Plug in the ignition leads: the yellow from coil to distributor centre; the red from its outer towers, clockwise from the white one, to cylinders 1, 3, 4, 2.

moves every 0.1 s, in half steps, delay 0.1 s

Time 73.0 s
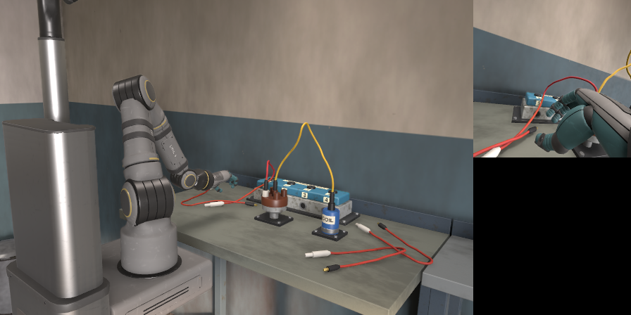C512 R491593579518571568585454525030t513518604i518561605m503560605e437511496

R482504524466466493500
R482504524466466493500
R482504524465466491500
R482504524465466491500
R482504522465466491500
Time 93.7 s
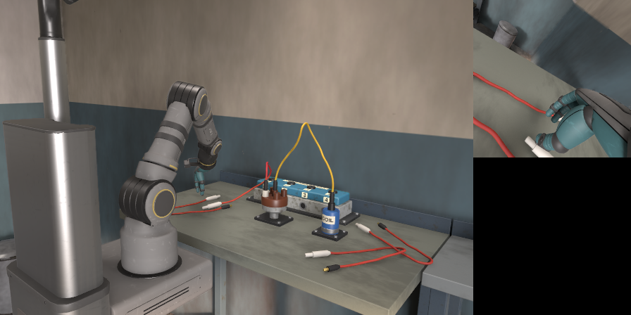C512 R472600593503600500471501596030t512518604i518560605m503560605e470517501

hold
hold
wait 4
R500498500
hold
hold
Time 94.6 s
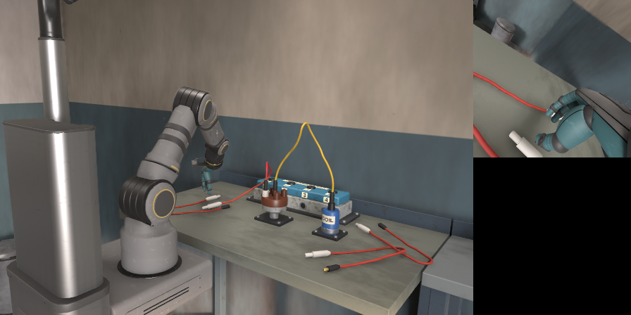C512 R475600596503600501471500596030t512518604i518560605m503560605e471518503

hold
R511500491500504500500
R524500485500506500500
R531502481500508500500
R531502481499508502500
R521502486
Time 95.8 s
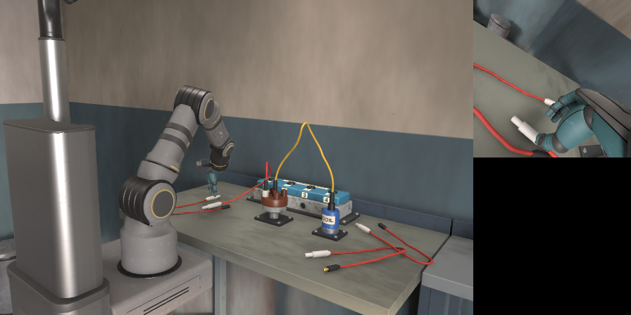C512 R480601593503600500476500597030t512518604i518560605m503560605e472517500

R504514501
R504524501
R506532502
R506536500501502498500
R506536500
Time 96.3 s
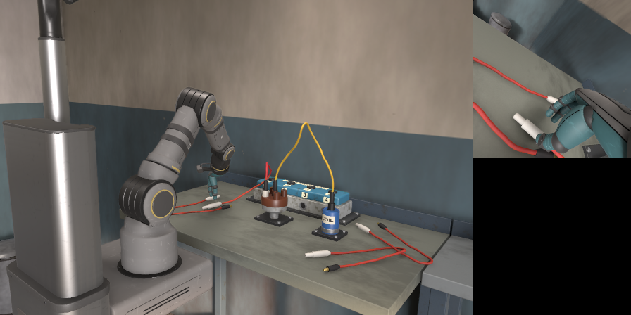C512 R481606593503600500476500597030t512518604i518560605m503560605e474519502

R504532499
R504524501502500501500
R504520499
R504516499t501503500i500497500m500498500
R503510497t501506500i500495500m500495500
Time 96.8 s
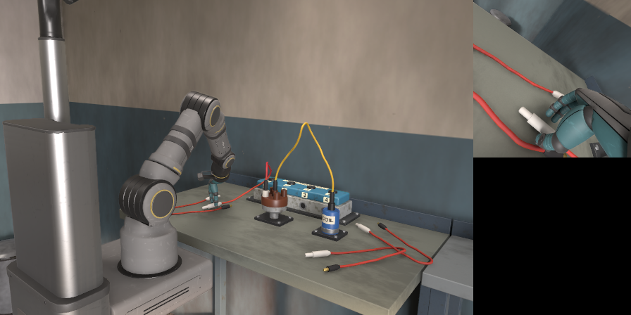C512 R482612593503600501477500597029t512519604i518560605m503560605e476522503

R502504494
Rt500502500i500498500m500498500
Rt500504499i499497499m500499500
Rt500501500i500498500m500498500
Rt500504499i500497499
Rt500500501i500500501
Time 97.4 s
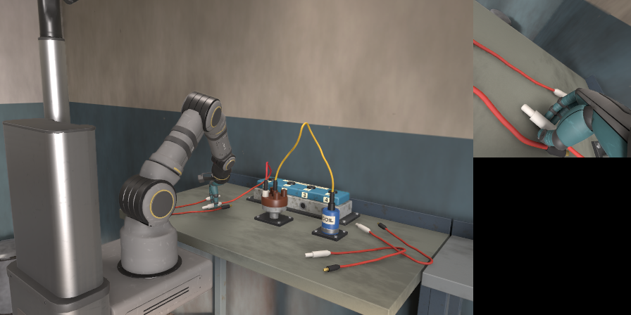C512 R482612592503600501476500597017t513525604i518554605m503555605e477522503

Rt500503500i500496500m500495500
Rt500503500
Rt500505500i500495500m500495500
Rt499500500i500498500m500499500
Rt500507498i500496499m500498499
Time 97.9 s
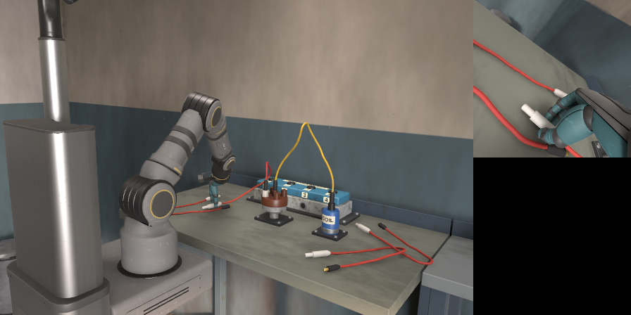C512 R482612592503600501476500597012t513526605i518551606m503551606e477522503

Rt501514495i499492497m500496498
Rt502518493i499490496m500495497
hold
Ri500489496m501493498
Rt501515495m501494498
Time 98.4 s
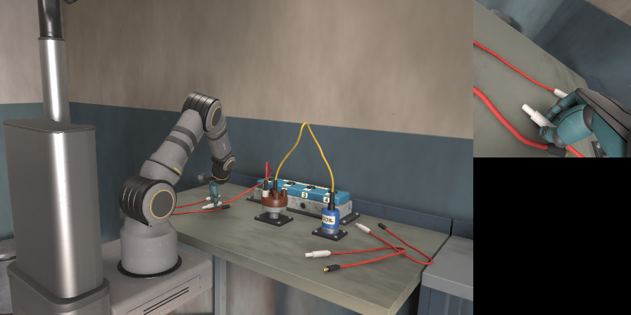C512 R482612592503600501476500597007t513530603i518549605m503550605e477522503

hold
hold
hold
R498478499499500496500
R495458503501502492500
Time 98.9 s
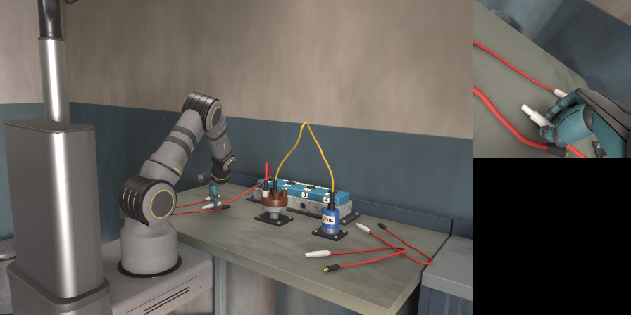C512 R482612592503600501477500597006t513530604i519549605m504550605e476521503

R490436505500504481500
R492424506499506470500
R497414510500506460500
R504406514500508456500
R513404517500510454500
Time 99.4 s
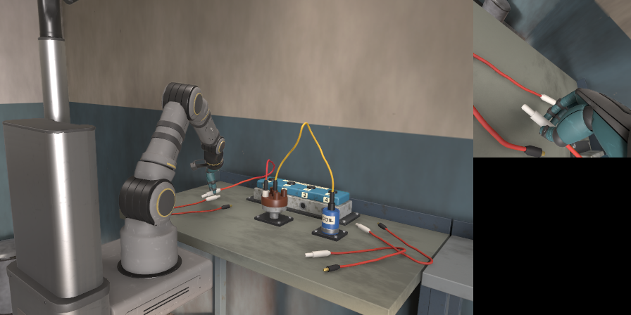C512 R481597594524597500480505598006t513530604i519549605m504550605e461514501

R521406519501510452500
R534412526501512452500
R545422531502512450500
R557438538502512450500
R568452543502510450500
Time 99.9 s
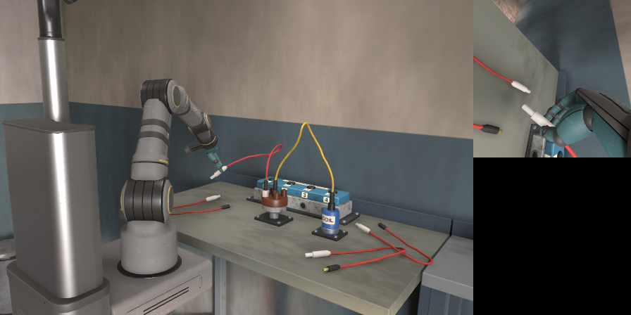C512 R489579600556583498491509599006t513530604i519549605m504550605e450514502

R575468548501510452500t502514495m500494497
R579480549501512452500
R581490549502512450500
R583498550502512450500
R585504549502510450500
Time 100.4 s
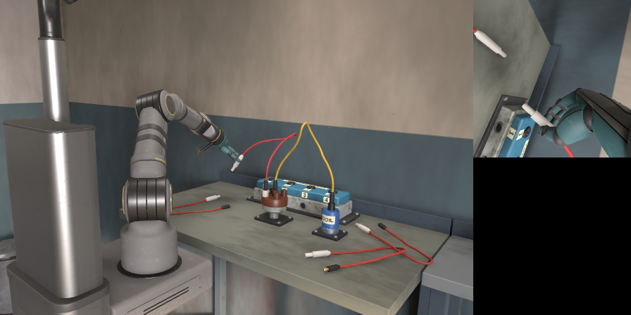C512 R508574611582556491504509599006t514530604i519549605m504549605e445524515

R588508547501510452500
R589514542503512453500
R590520533503512453500
R586528522502510454500
R579532509501508458500
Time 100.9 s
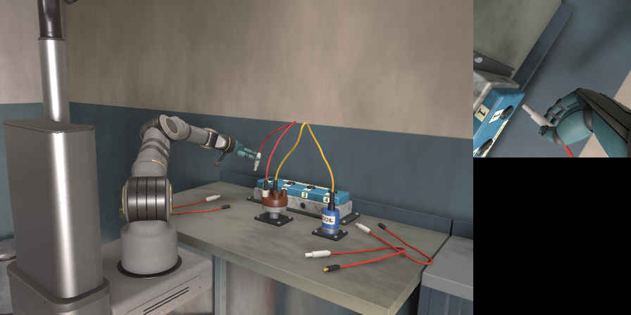C512 R526576618595527485515505599006t514530604i519549605m504549605e447544528

R567532501502506469500
R554528495500504479500
R535518495
hold
R508504496501500498500
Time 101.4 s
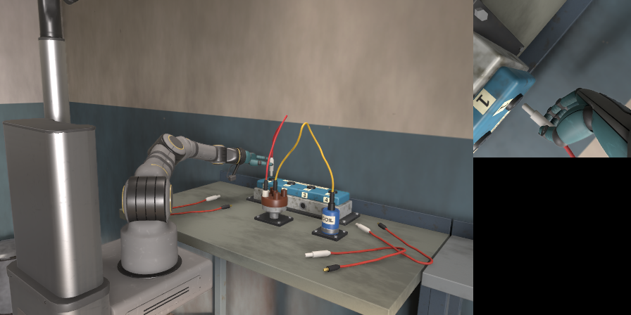C512 R534580618597515482517503598008t514529604i519549605m504549605e450554532

hold
hold
hold
R503500497499500502500
R506502496
R506506496
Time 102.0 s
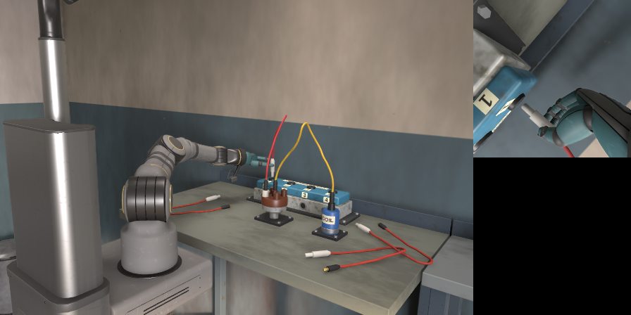C512 R535580618597515482517503598009t514528604i519549605m504549605e450554532

R506508496499500502500
R503508497
R501508498
R501508498
R501510498
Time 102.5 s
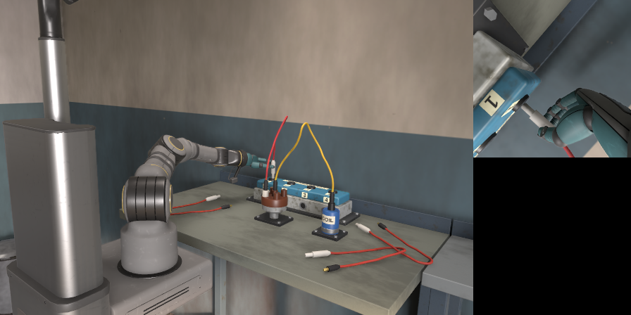C512 R535582617597516482517503598009t514528605i519549605m504550605e450555532

R503510499
R503510499
Rt501518493m500495498
R501504498
hold
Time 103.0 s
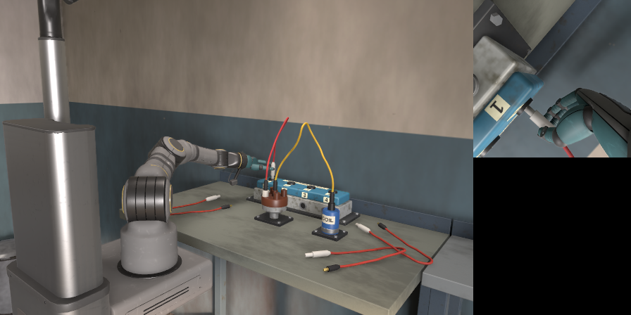C512 R535584617597516482517503598010t514528604i519550605m504550605e450556532

hold
hold
R503506499t503527488i498482492m500491496
R503510499t505537478i498475486m500487493
R501514496t505538477
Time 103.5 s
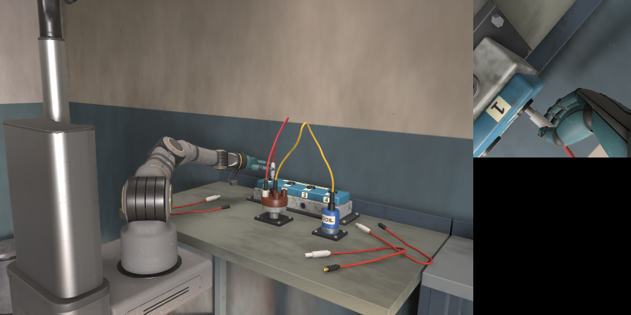C512 R535585617597516482517503598009t514528604i519549605m503550605e450556532

R501514496i497474485m501486493
R501514496t506538477
R503516499
R503518499
R503520497
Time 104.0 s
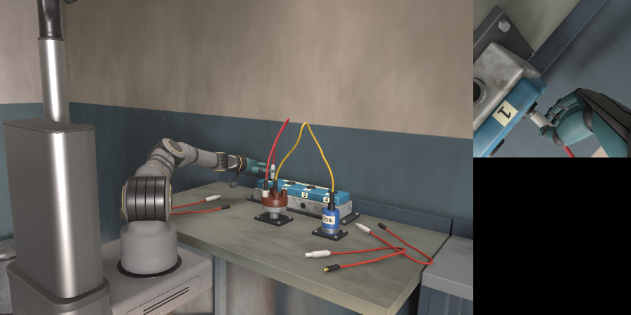C512 R535587617597515483517503598008t513529604i518549605m503550605e449558532

R503522497
R503522497
R503522497
R503526497
hold
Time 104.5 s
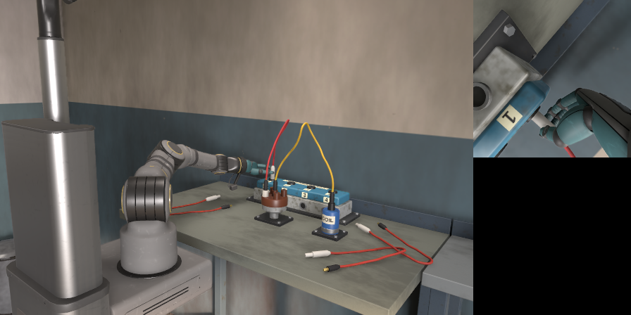C512 R535588617597515483517502599008t511529604i518550605m503550605e449559533

R503522497
R503508499
R502494501
R502490501
hold
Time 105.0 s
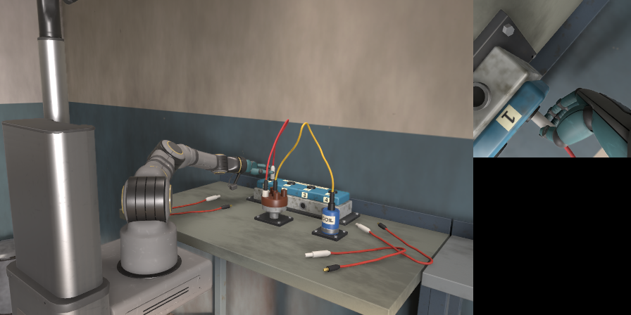C512 R535588617597516483517503598008t513529604i518549605m503550605e449558532

hold
hold
R503502499
R503508499
R501510498t504538477i498474486
Rt502530485i498480491m501489495
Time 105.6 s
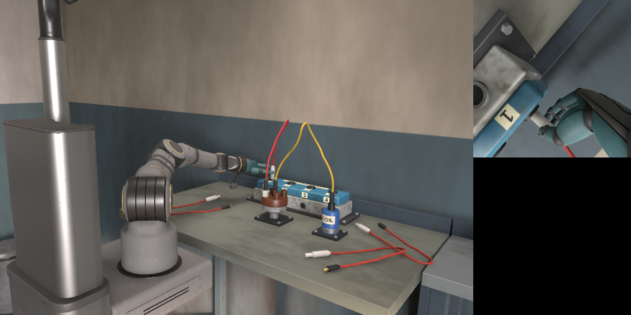C512 R535588617597515482517503598008t513529604i518549605m503550605e449558532

R503504499t501511497i500493498m500496499
R503498499t501499500i501500500m500501500
Rt502499500i501501500
R503498499t501499499i500502499m500502499
Rt501498500i500502500m500502500
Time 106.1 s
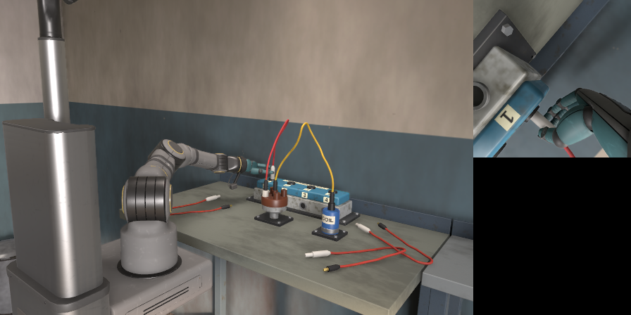C512 R535588617597516482517503598013t513526604i518552605m503552605e449558532

Rt500495500i500505500m500506500
Rt500494500i500506500
Rt499496500i500504500
Rt499499500
Ri499500500
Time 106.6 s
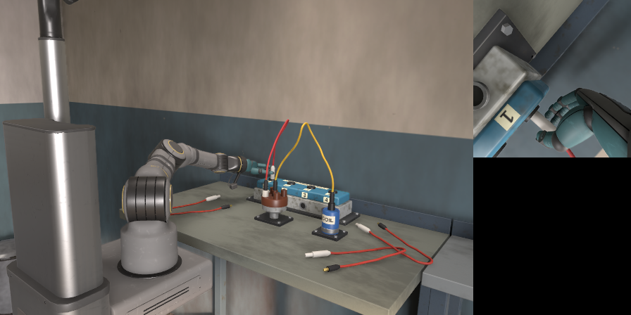C512 R535588617597516482517503598024t513521604i518557605m503557605e449558532

R492496498502502501500
R475492498504504501500
R456488494508508502500
R441488487516516503500
R440488478522522503500
R444490471526528504500
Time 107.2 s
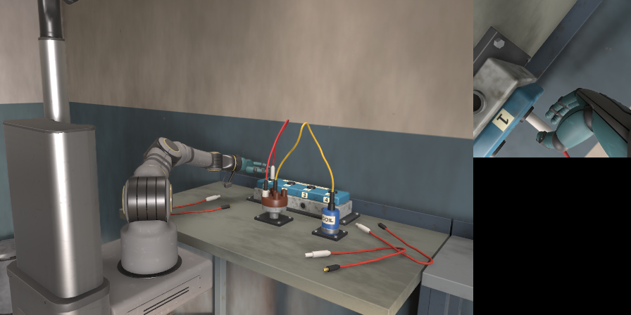C512 R528586616596518478523498597024t513521604i517557605m503557605e443556532

R452494466528530505500t500498500i500502500m500502500
R460496462530532505500
R467498460530532505500
R473500460530532505500
R476500458530532505500
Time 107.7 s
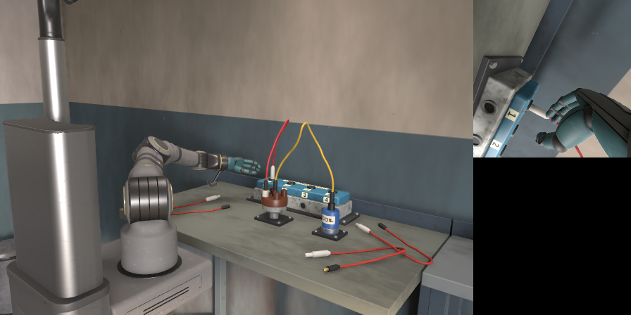C512 R518585608589528463543480588027t512520604i517559605m503559605e438556531

R478502459530532505500
R480502458530532505500
R481502460527530507500
R486502466523526506500
R490502472518520504500
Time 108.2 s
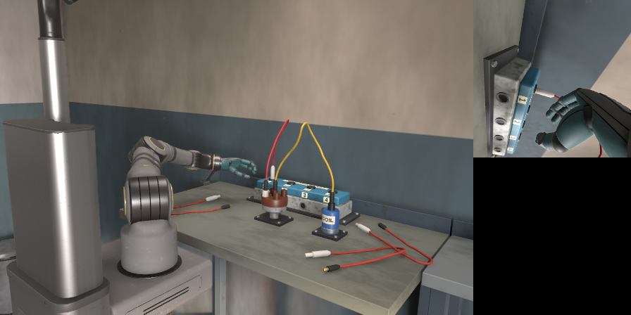C512 R513586600577540451562465570027t512520604i518559605m503559605e436555530

R494500481512514502500
R497500489
hold
hold
hold
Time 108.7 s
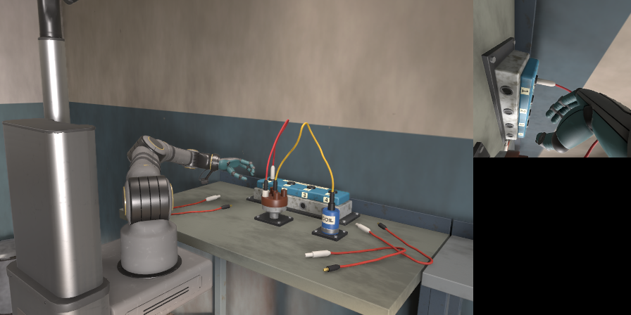C512 R512587597573545448568461562027t512520604i518559605m503559605e435555530

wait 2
B503503500
B510512500
B520525500
B528535500
B532540501
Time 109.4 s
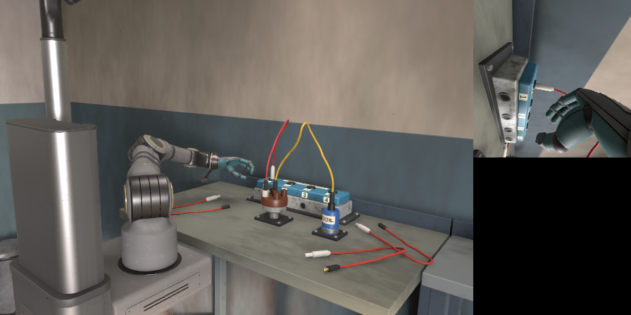C512 R510586605573545449568461562027t512520604i518559605m503559605e433555542

B532539501
B527533500
B519523500
B509510500
hold
